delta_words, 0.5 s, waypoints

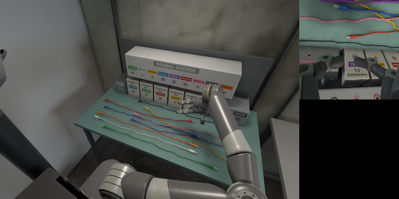R 280 662 648, 6 88 47, -95 -9 29, 20, tips 0 -23 158, 30 123 159, 0 20 160, -30 123 159. Base. Camera 1648, -1 65 76, 100 2 0

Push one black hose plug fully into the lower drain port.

R right 169 down 70 away 35 tipnear 4 ccw 5 tipleft 4t500500500i500503498m500500500r500503498 B500500500
